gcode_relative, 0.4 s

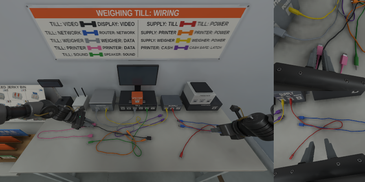R 413 -428 148, 41 7 -91, 17 -99 0, 30. L 521 312 19, 12 -59 -80, -98 -19 0, 16. Base. Head 0 42. Camera 133 0 682, 74 0 -67, 0 -100 0

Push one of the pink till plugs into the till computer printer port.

T2 G91 G1 X-4.4 Y23.7 Z27.1 A0.0 B0.0 C3.3 S0.0
